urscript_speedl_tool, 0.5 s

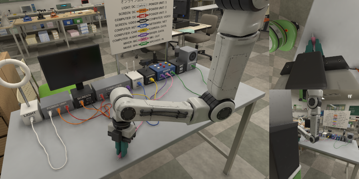R -89 555 438, -9 98 -18, -89 0 45, 12. Base. Camera 1371, -4 53 85, 100 7 0

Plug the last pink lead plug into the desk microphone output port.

speedl(in_tool([0.003, 0.000, -0.037, 0.00, 0.00, 0.02]), a=5)
rq_move(255)
set_base([0.000, 0.000, 0.000])
